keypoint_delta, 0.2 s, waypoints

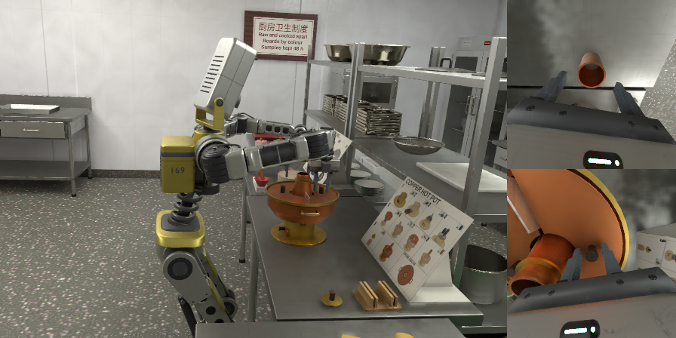R 285 498 1551, 0 100 0, 100 0 9, 36. L 232 555 1917, 0 100 -1, -99 0 12, 87. Base. Camera 690, 1 27 96, 100 -5 0

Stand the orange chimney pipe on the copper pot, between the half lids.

R500480501500500498500500498 L501515500498499499498501501 B500500500
